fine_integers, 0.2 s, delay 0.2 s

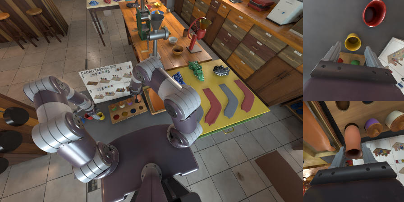R 494 -38 128, 33 0 -94, 1 100 0, 49. L 429 303 87, 1 -1 -100, 100 8 1, 73. Base. Camera 6 -18 845, 47 -15 -87, -30 -96 0
49355,-3837,12830,83,28043,36,4944,42904,30325,8700,21241,23040,3,7315,0,0,0

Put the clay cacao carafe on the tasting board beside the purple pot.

49329,-3785,12535,77,28108,36,4479,42878,30317,8714,21246,23043,10,7315,-4,-2,0
